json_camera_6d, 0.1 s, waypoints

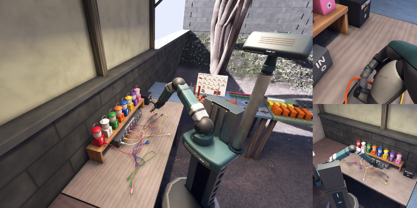R -57 81 1571, -57 71 41, 24 -34 91, 0, tips 18 36 106, 19 49 107, 7 44 64. Base. Camera 1752, 2 -86 -51
{"arm": {"position": [-0.057, 0.081, 1.571], "rotation": [-0.789, -0.615, -0.022, 0.238, -0.337, 0.911], "gripper": 0.000, "thumb": [0.018, 0.036, 0.106], "index": [0.019, 0.049, 0.107], "middle": [0.007, 0.044, 0.064]}, "base": [0.000, 0.000, 0.000]}

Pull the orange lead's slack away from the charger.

{"arm": {"position": [-0.049, 0.050, 1.544], "rotation": [-0.724, -0.683, 0.096, 0.328, -0.218, 0.919], "gripper": 0.001, "thumb": [0.018, 0.042, 0.104], "index": [0.021, 0.044, 0.104], "middle": [0.007, 0.044, 0.064]}, "base": [0.000, 0.000, 0.000]}
